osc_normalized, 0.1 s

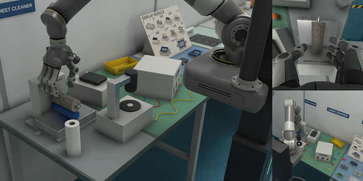R 594 328 174, 0 0 -100, -2 100 0, 70, tips 0 -47 176, 30 45 178, 0 47 178, -30 45 178. Base. Camera -319 1040 769, 53 -70 -47, -78 -62 3

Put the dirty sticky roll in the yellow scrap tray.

[0.000, 0.000, 0.000, 0.000, 0.000, 0.000, 0.11, 0.000, -0.065, 0.005, 0.000, 0.038, 0.000, 0.000, 0.045, 0.000, 0.000, 0.043, 0.000, 0.000, 0.000, 0.000]
